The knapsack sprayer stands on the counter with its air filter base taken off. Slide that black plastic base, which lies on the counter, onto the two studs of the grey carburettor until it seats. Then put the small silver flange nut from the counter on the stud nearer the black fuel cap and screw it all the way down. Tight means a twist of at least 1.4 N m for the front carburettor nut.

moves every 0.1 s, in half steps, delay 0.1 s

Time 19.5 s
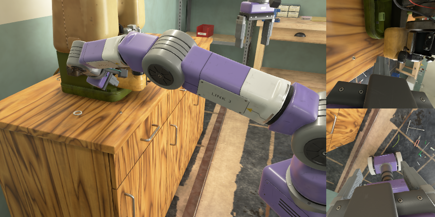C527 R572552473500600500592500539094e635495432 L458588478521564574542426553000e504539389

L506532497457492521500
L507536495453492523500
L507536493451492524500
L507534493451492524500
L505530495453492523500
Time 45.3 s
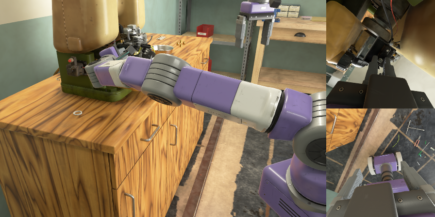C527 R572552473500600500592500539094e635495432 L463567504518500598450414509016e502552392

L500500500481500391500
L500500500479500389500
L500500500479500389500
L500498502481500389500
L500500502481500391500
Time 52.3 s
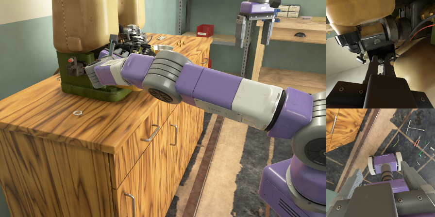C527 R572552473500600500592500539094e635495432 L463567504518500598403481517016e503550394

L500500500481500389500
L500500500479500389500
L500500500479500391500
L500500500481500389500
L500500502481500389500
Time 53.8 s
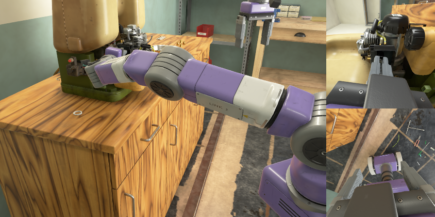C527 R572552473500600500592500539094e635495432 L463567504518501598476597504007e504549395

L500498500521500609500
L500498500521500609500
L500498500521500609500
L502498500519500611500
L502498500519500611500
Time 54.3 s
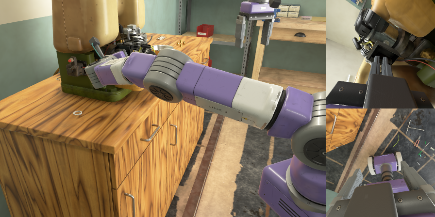C527 R572552473500600500592500539094e635495432 L463568504518500598406529517007e504550394

L502498500521500611500
L502498500521502611500
L502498500521502611500
L502498500521500609500
L502498500521500609500
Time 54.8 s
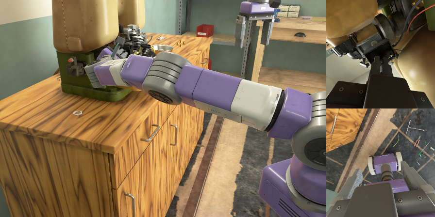C527 R572552473500600500592500539094e635495432 L463568504518500598430430513007e503552393

L502498500519500611500
L504498500519500611500
L504500500521502611500
L502500500521502609500
L502500500519502609500
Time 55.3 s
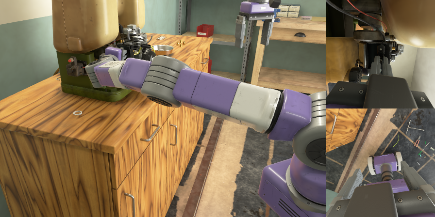C527 R572552473500600500592500539094e635495432 L463567504518500598525403495007e502553392

L502500498519500611500
L502500498521500611500
L502500498519500611500
L502500500519500611500
L502500500519500611500
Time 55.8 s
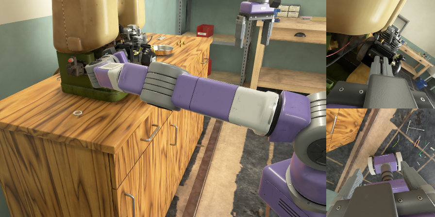C527 R572552473500600500592500539094e635495432 L463567504517500598595475483007e501555391

L502500500519500611500
L502500500521500609500
L502500500521500609500
L502500500516500587500
L502500500507500541500
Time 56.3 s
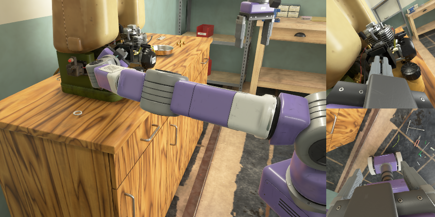C527 R572552473500600500592500539094e635495432 L463567504517500598570570488007e500558389

hold
hold
L502500500500500500510
L502500500500500500508
hold
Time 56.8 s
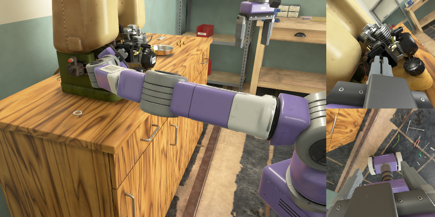C527 R572552473500600500592500539094e635495432 L463567504517500599562577489008e500558389

hold
L498500500499500492500
L498500500491500455500
L500500500484500413500
L500500500481500393500
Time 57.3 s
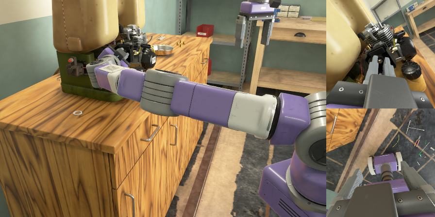C527 R572552473500600500592500539094e635495432 L463567505517500598579560486015e500558389

L498500498481500389500
L498500498481500389500
L500500500479500389500
L502500502479500391500
L500498500481500391500
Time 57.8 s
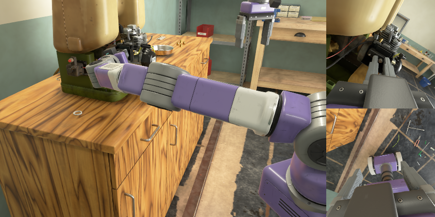C527 R572552473500600500592500539094e635495432 L463567504517500598590459484015e501555390

L500500500481500389500
L500500500481500389500
L500500500481500391500
L500500500481500391500
L500500500481500389500
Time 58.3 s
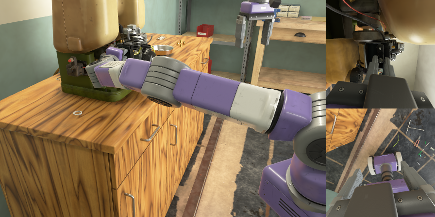C527 R572552473500600500592500539094e635495432 L463567504517500598510401498015e502553392

L500500500479500389500
L500500500479500389500
L500500500481500389500
L500500500481500389500
L500500500481500391500
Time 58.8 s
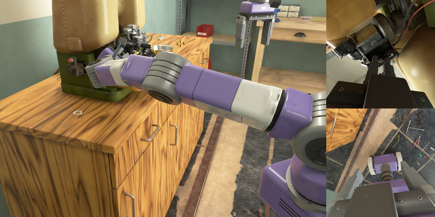C527 R572552473500600500592500539094e635495432 L463567504518500598414452515015e503551393

L500498500481500391500
L500500502479500389500
L500500502479500389500
L500500500481500391500
L500500500481500391500
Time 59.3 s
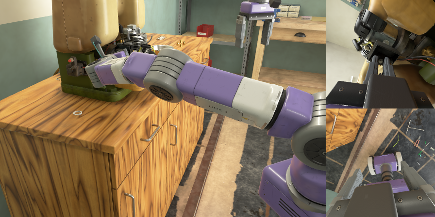C527 R572552473500600500592500539094e635495432 L463567504518500598411543516015e504550394

L500500500479500389500
L500500500479500389500
L500500500482500397484
L500502500488500436500
L500500500495500477500
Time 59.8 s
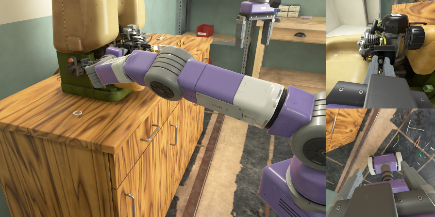C527 R572552473500600500592500539094e635495432 L463567504518500598486599503015e504549395

L500500500
hold
hold
L500498500503500508500
L500498500509500545500
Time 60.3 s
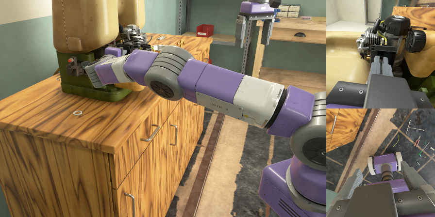C527 R572552473500600500592500539094e635495432 L463567504518500598488599502007e504549395

L500498500516500587500
L500498500519500607500
L500498500521500611500
L500498500521500611500
L500498500521500609500
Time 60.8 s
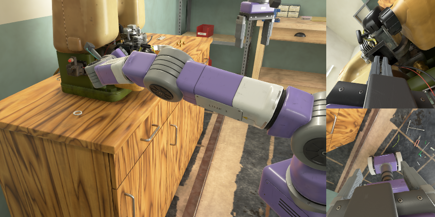C527 R572552473500600500592500539094e635495432 L463568504518500598419557514007e504550395

L502498500521500609500
L502498500521500611500
L502498500521500611500
L502498500521500611500
L502498500519500611500
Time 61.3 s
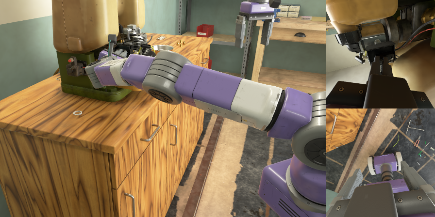C527 R572552473500600500592500539094e635495432 L463568504517500599412456516007e503551393

L504498500519502609500
L504498500521502609500
L504498500521502611500
L504498500519500611500
L504500500519500611500
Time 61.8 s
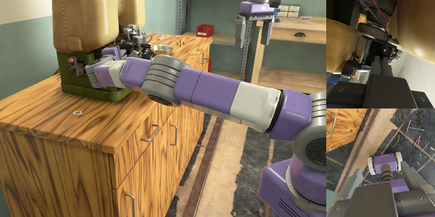C527 R572552473500600500592500539094e635495432 L463567504517500598494400501007e502553392

L504500500521502611500
L504500500521502609500
L502500500519502609500
L502500500519500611500
L502500500519500611500
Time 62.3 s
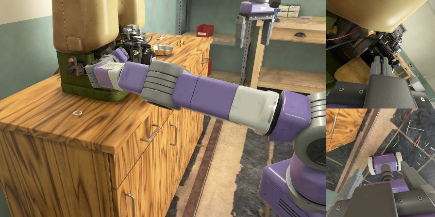C527 R572552473500600500592500539094e635495432 L463567505518500598582446485007e502555391

L502500500519500611500
L502500500521500611500
L502500500521500609500
L502500500519500609500
L502500500518500603500
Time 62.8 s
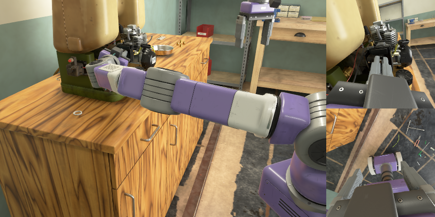C527 R572552473500600500592500539094e635495432 L463567504518500598587546484007e501557390

L502500500512500564500
L502500500505500523500
hold
hold
L502500500500500500510
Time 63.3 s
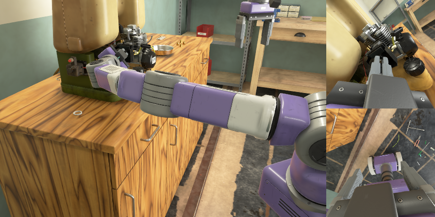C527 R572552473500600500592500539094e635495432 L463567504517500598563577489007e500559389

L502500500500500500509
hold
hold
L498500500499500492500
L498500500492500453500
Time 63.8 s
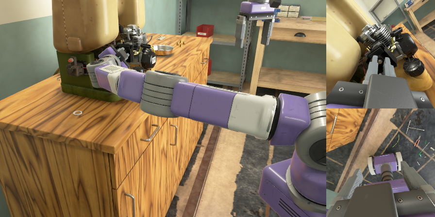C527 R572552473500600500592500539094e635495432 L463567505517500598563577489016e500559389

L500500500485500412500
L500500500480500395500
L500500500479500391500
L498500500479500389500
L500500500481500389500
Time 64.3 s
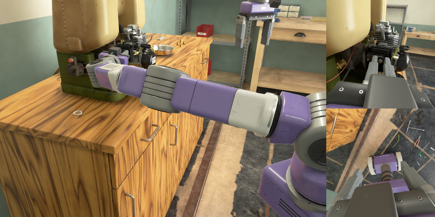C527 R572552473500600500592500539094e635495432 L463567505517500598598501483016e501556390

L500500500481500391500
L500500500481500391500
L500500500481500389500
L502500500479500389500
L500500500479500389500
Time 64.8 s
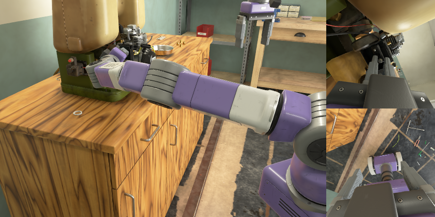C527 R572552473500600500592500539094e635495432 L463567505518500598540409493016e502554391

L500500500481500391500
L498500500481500391500
L500500500481500389500
L502500500481500389500
L500500500479500391500
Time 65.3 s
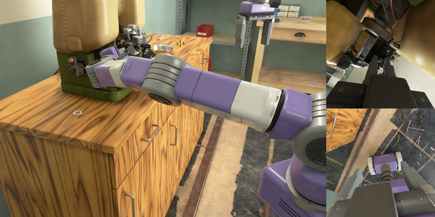C527 R572552473500600500592500539094e635495432 L463567504518500598450414509016e502552392

L498500500479500391500
L500500500481500389500
L502500500481500389500
L500500502479500389500
L498500500479500389500
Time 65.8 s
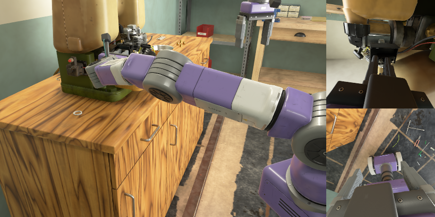C527 R572552473500600500592500539094e635495432 L463567504518500598402502518016e503551394

L500500500481500391500
L500498500481500391500
L500500500479500389500
L500500500479500389500
L500500500482500397484
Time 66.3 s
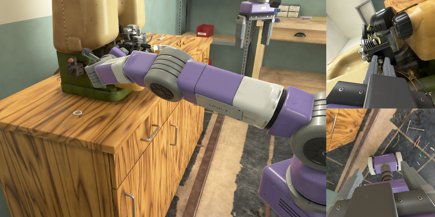C527 R572552473500600500592500539094e635495432 L463567504518500598454588508016e504550395

L500502500488500436500
L500500500495500477500
hold
hold
hold
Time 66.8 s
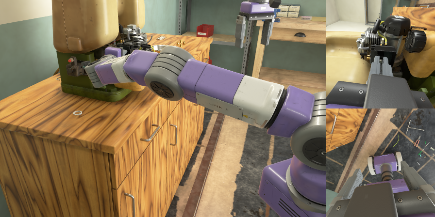C527 R572552473500600500592500539094e635495432 L463567504518500598491600501007e504549395

L500498500503500508500
L500498500509500545500
L500498500516500587500
L500498500519500607500
L500498500521500611500
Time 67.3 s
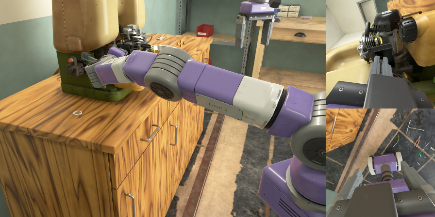C527 R572552473500600500592500539094e635495432 L463568504518501598449586509007e504550395

L500498500521500611500
L502498500521500609500
L502498500521500609500
L502498500521500611500
L502498500521500611500
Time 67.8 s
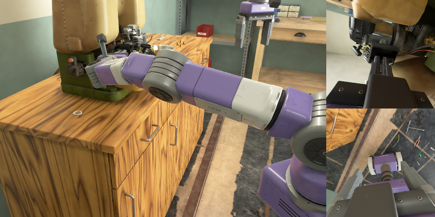C527 R572552473500600500592500539094e635495432 L463568504517500599402487517007e503551393

L502498500521502611500
L504498500519502611500
L504498500521500611500
L504498500521502609500
L504498500519502609500
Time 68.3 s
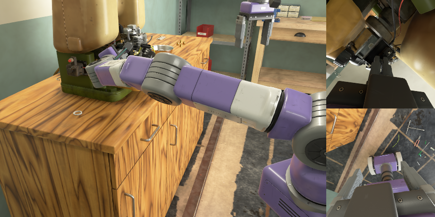C527 R572552473500600500592500539094e635495432 L463567505517500599454411508007e502552392

L504500500521500611500
L504500500521500611500
L502500500519502611500
L502500500519502611500e502504504
L502500500519500609500
